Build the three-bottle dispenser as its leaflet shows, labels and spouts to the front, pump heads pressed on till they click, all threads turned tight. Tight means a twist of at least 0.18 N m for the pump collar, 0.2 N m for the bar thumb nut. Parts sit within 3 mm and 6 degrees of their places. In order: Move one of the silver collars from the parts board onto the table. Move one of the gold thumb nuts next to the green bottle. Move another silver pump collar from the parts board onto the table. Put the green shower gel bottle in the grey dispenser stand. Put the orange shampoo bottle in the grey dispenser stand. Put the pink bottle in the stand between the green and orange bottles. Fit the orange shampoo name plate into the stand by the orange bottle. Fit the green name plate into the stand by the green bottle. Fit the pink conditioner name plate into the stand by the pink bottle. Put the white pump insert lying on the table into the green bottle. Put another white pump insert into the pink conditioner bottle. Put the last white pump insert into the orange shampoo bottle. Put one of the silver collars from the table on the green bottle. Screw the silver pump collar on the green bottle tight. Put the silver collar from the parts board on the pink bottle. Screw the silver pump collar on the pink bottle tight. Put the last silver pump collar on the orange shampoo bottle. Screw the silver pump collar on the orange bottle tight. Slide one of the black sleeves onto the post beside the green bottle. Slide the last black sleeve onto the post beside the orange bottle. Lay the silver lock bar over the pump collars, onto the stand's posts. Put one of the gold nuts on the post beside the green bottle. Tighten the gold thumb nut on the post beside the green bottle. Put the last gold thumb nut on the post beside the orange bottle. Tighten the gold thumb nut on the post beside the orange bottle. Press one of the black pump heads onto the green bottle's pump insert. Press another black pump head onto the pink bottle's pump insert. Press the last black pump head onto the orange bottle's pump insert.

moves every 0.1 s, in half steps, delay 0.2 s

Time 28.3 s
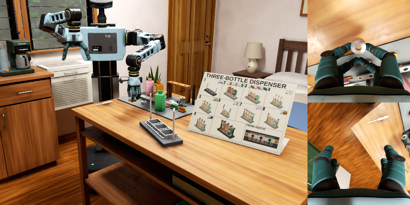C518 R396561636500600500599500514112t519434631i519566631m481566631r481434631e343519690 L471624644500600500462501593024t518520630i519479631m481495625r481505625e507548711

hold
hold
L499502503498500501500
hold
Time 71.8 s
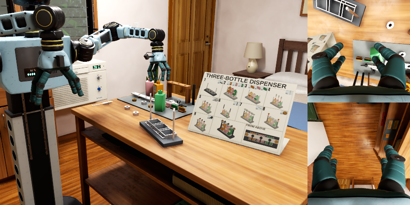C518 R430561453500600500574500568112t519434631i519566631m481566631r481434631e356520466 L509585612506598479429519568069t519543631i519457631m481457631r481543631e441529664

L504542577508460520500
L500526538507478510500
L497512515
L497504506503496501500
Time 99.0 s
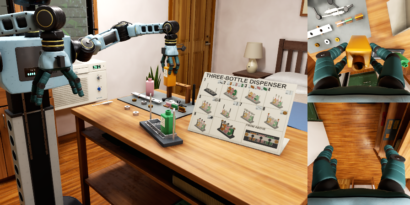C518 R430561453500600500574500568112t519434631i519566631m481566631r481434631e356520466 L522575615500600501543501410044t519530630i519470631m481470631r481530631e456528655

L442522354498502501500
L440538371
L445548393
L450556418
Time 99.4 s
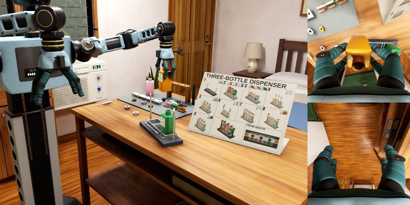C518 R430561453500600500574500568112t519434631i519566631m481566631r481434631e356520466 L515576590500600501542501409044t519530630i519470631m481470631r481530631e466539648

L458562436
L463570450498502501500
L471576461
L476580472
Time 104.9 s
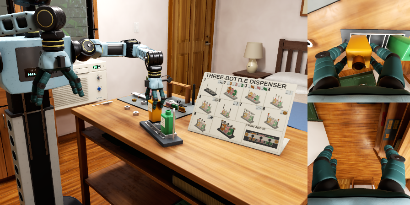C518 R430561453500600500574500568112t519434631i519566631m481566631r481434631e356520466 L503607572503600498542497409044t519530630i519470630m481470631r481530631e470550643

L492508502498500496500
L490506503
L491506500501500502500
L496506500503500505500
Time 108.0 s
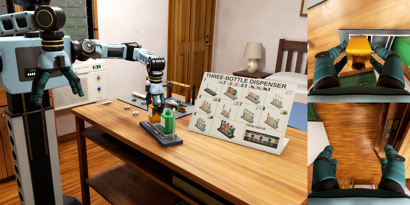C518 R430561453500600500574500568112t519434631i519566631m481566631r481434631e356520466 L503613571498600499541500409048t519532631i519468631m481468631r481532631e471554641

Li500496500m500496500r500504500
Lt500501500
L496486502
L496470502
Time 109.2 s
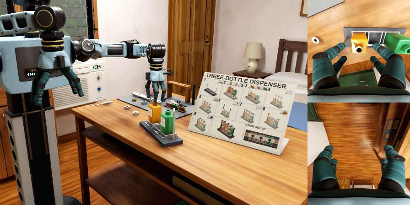C518 R430561453500600500574500568112t519434631i519566631m481566631r481434631e356520466 L503597572498600499542500409060t519538631i519462631m481462631r481538631e471551641

L490432607506470499500e431372563
L489442634508464498500e403360569
L485458654508462498500e385376564
L485472663508464498500
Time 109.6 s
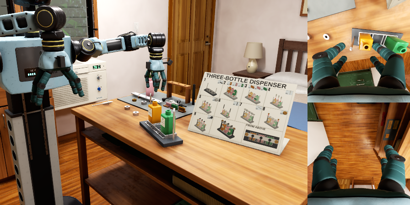C518 R430561453500600500574500568112t519434631i519566631m481566631r481434631e356520466 L503586581498600501551501414060t519538631i519462631m481462631r481538631e466539648

L485486667505466497500
L486496669505468497500
L485504670505468497500
L485510670508470498500
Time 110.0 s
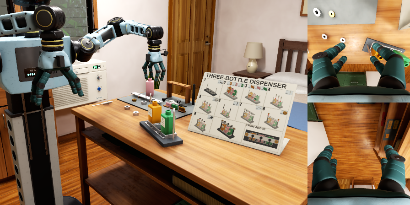C518 R430561453500600500574500568112t519434631i519566631m481566631r481434631e356520466 L502580606500600504566504425060t519538631i519462631m481462631r481538631e447521658

L485514670508470498500
L485518670508472498500
L485522667507472496500
L485524667507472496500e455506512
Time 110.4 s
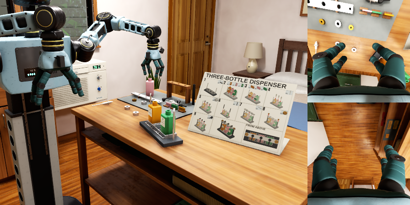C518 R430561453500600500574500568112t519434631i519566631m481566631r481434631e356520466 L500582633500600507578504438060t519538631i519462631m481462631r481538631e431516662

L485526667509472495500e468512512
L485528667509470495500
L484532668509468495500
L485534667509468495500
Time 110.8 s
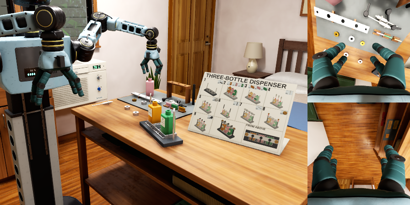C518 R430561453500600500574500568112t519434631i519566631m481566631r481434631e356520466 L498585659500600509587504451060t519538631i519462631m481462631r481538631e423516664

L485536666510464493500
L485540663512458492500
L486536638512462492500
L490532602509472495500
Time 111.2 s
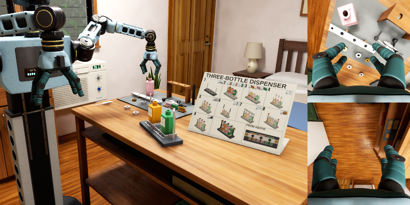C518 R430561453500600500574500568112t519434631i519566631m481566631r481434631e356520466 L497591686501599512595503468060t519538631i519462631m481462631r481538631e422520666

L493520560507484496500
hold
L497504513
hold
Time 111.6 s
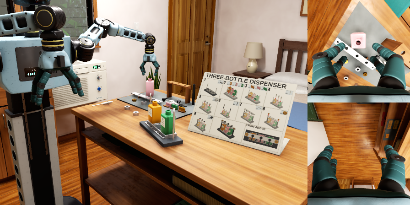C518 R430561453500600500574500568112t519434631i519566631m481566631r481434631e356520466 L495596704502599515599501485060t519538631i519462631m481462631r481538631e425524667

hold
hold
L498516501502498499500t500502500i500498500m500498500r500503500e502512504
L497534504501496497500t500505500i500495500m500495500r500505500
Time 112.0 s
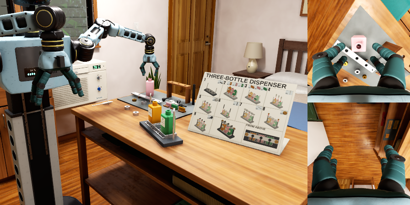C518 R430561453500600500574500568112t519434631i519566631m481566631r481434631e356520466 L495597706502599517599500486060t519538631i519462631m481462631r481538631e425524667

L498554505501494497500
L497568508
L499574507
L498572505500498500500
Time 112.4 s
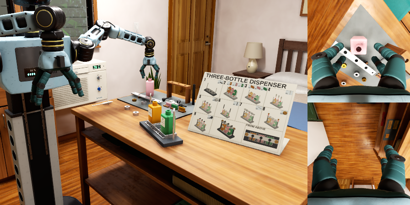C518 R430561453500600500574500568112t519434631i519566631m481566631r481434631e356520466 L495603706502598517599500488068t519542631i519458631m481458631r481542631e426526668

L497556504
L497538504
hold
hold
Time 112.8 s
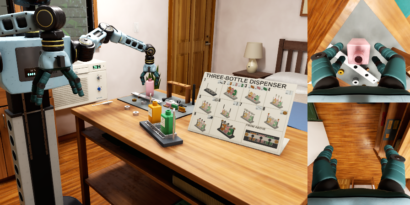C518 R430561453500600500574500568112t519434631i519566631m481566631r481434631e356520466 L495614707502598517599500489070t519543631i519457631m481457631r481542631e429531668

hold
L497500499
hold
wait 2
Lt500493500i500507500m500506500r500493500
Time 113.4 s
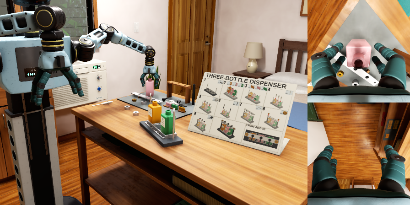C518 R430561453500600500574500568112t519434631i519566631m481566631r481434631e356520466 L495616707502598517599500490070t519543631i519457631m481457631r481542631e430532668

Lt500487500i500513500m500512500r500487500
Lt500487500m500512500
Lt500499500i500502500m500502500r500498500
Lt500493499i500511498m500511498r500489498
Lt500485496i500524494m500524494r500477494
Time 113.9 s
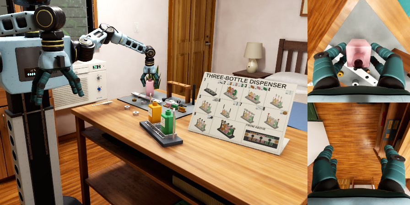C518 R430561453500600500574500568112t519434631i519566631m481566631r481434631e356520466 L495616707502598517599500490050t519532631i519467631m481466631r481533631e430532668

Lt500475493i500536487m500536487r500464487
Li500535487m500535487r500465487
hold
Lr500467487
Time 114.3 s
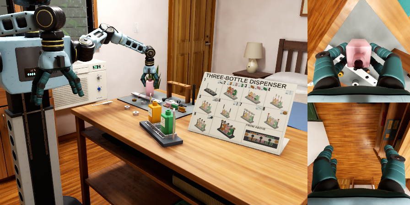C518 R430561453500600500574500568112t519434631i519566631m481566631r481434631e356520466 L495616707502598517599500490044t519529630i519470630m481469631r481529630e430532668

Lt500479494i500533488m500533488r500468488
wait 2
L497482499t500480494i500532489m500532489r500469489
L502464495
L517438468500496500500
L536418439500490500500e508466489
L551404406500486500500e515462485
L558400386500484500500
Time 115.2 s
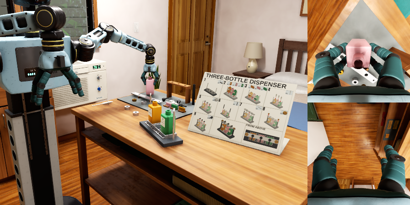C518 R430561453500600500574500568112t519434631i519566631m481566631r481434631e356520466 L496611706502598518600500490044t519529630i519470630m481469631r481529630e429530668

L559400375497484499500
L557402367497484499500
L553406362498486501500
L548410358498486501500
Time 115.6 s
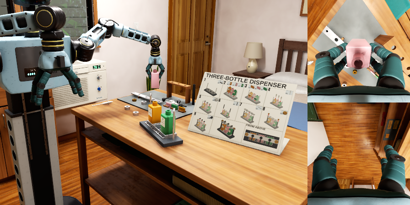C518 R430561453500600500574500568112t519434631i519566631m481566631r481434631e356520466 L505596690501598518600499498044t519529630i519470630m481469631r481529630e432523665

L543416354498486501500e547484473
L540422346497488499500
L534428345497488499500
L530432340498488501500
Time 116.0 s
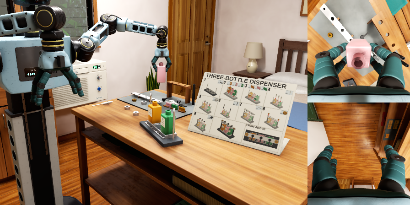C518 R430561453500600500574500568112t519434631i519566631m481566631r481434631e356520466 L514582668499598518600500506044t519529630i519470630m481469631r481529630e438518661

L524440337498486501500
L520446334498486501500
L512456332497486499500
L506466330497486499500e570496439
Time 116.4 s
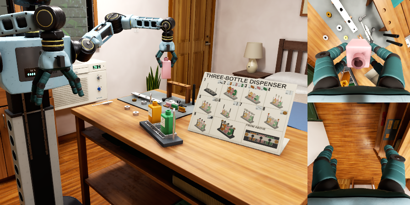C518 R430561453500600500574500568112t519434631i519566631m481566631r481434631e356520466 L519570643498598518599500513044t519529630i519470630m481469631r481529630e447517656

L498478327497486499500e564484428
L493490326497486499500e560472415
L488504324497486499500
L481518325496486500500
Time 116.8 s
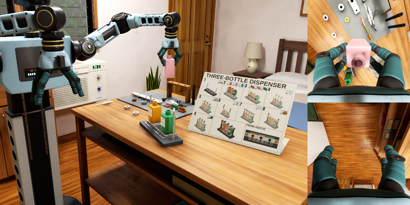C518 R430561453500600500574500568112t519434631i519566631m481566631r481434631e356520466 L522564616497598518598499521044t519529630i519470630m481469631r481529630e458516647

L474536329496486500500
L469554336496484500500e541486397
L465572349496484500500e538498404
L464586365496484500500e535506407
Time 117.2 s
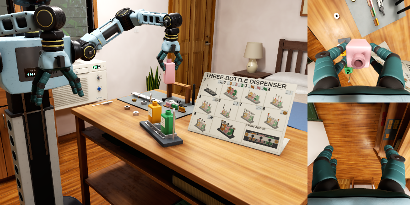C518 R430561453500600500574500568112t519434631i519566631m481566631r481434631e356520466 L520566589496598518596499528044t519529630i519470630m481469631r481529630e465510631

L465592390496486500500e530512419
L469592415497488499500e526516433
L473590435
L479592450497494499500
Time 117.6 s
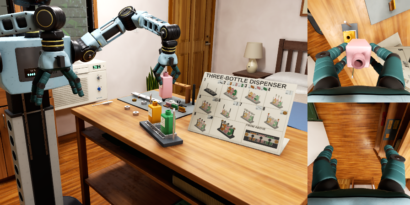C518 R430561453500600500574500568112t519434631i519566631m481566631r481434631e356520466 L515578567494598518593499536044t519529630i519470630m481469631r481529630e471509616

L483598464496494500500
L486604473
L489590483
L493570490
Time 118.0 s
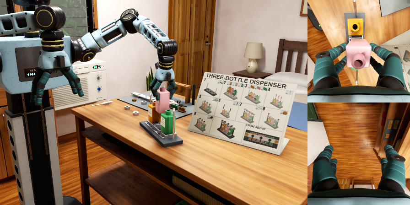C518 R430561453500600500574500568112t519434631i519566631m481566631r481434631e356520466 L511593557493598517592499540044t519529630i519470630m481469631r481529630e474513608

L496540497
hold
L496506502
hold
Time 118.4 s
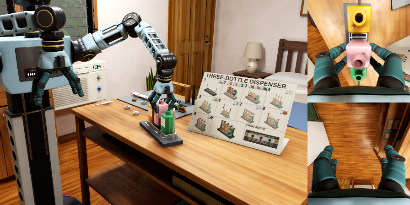C518 R430561453500600500574500568112t519434631i519566631m481566631r481434631e356520466 L510606555493598516591500541044t519529630i519470630m481469631r481529630e476517604

hold
hold
L498498501499500498500
L493498504497498490500
L490498507493498483500
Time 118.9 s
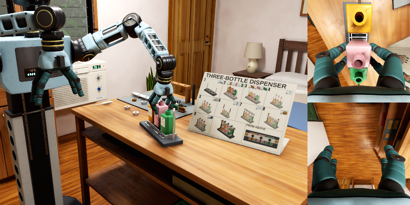C518 R430561453500600500574500568112t519434631i519566631m481566631r481434631e356520466 L510607555493598516591500541044t519529630i519470630m481469631r481529630e476517604

L485498510492498480500
L488502506
L491506505
L490508503
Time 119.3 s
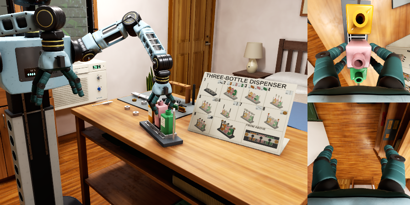C518 R430561453500600500574500568112t519434631i519566631m481566631r481434631e356520466 L510607556500599513591495542044t519529630i519470630m481469631r481529630e475515607

L490506503
L492506502501500502500
L498506501503500505500
L502508499504500507500
